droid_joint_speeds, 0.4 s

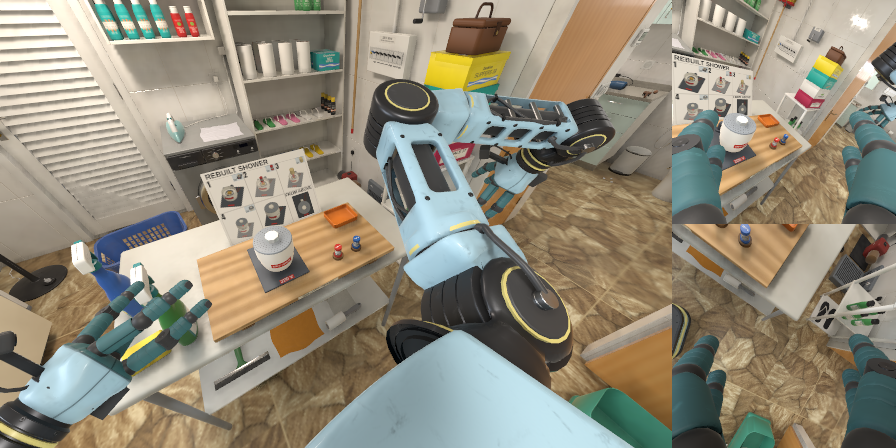R joints 111 27 79 109 -85 -96 -68, 166 -650 375, 39 -17 -90, 29 -91 30, 112, tips 19 -66 131, 19 66 131, -19 66 131, -19 -66 131. L joints 6 27 -21 141 -116 49 -84, 395 -19 423, 40 -91 -7, -81 -39 44, 112, tips 19 66 131, 19 -66 131, -19 -66 131, -19 66 131. Torso joints 845. Base. Head -47 43. Camera 109 -61 720, 49 -53 -69, -73 -68 0

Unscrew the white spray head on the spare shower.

[0.01, 0.01, -0.01, 0.00, 0.00, -0.01, -0.01, 0.00, 0.000, 0.000, 0.000, 0.000, 0.000, 0.000, 0.000, 0.000, 0.000, 0.000, 0.000, 0.000, -0.01, 0.00, 0.00, 0.02, -0.01, 0.00, 0.01, 0.00, 0.000, 0.000, 0.000, 0.000, 0.000, 0.000, 0.000, 0.000, 0.000, 0.000, 0.000, 0.000, 0.000, 0.133, -0.243, -0.400, 0.00, 0.00]
